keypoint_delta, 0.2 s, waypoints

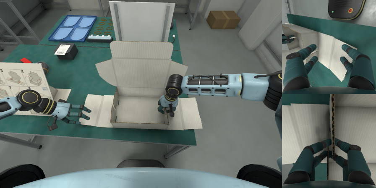R 137 611 297, 0 100 0, -100 0 0, 0, tips 19 1 126, 19 15 131, -19 4 127, -19 -10 130. L -286 566 232, 60 80 3, -79 60 -8, 62, tips 19 39 131, 19 -39 131, -19 -39 131, -19 39 131. Base. Head 0 57. Camera 659, 0 84 54, 100 0 0

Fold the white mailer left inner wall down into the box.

R500500500500500500500500500t500511493i500489496m500489494r500511495 L460525527519493508515475510t500500500i500500500r500500500 B500500500
